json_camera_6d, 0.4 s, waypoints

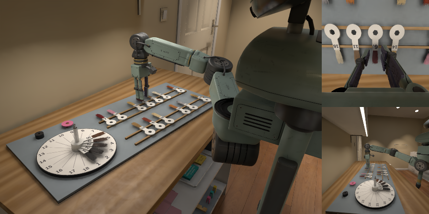R -84 -61 1133, 3 91 41, -66 33 -68, 30. Base. Camera 518, 3 -89 -45
{"arm": {"position": [-0.084, -0.061, 1.133], "rotation": [0.754, 0.246, -0.609, -0.656, 0.325, -0.681], "gripper": 0.030}, "base": [0.000, 0.000, 0.000]}

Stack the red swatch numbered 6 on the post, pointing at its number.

{"arm": {"position": [-0.088, -0.043, 1.145], "rotation": [0.749, 0.258, -0.611, -0.662, 0.324, -0.675], "gripper": 0.030}, "base": [0.000, 0.000, 0.000]}
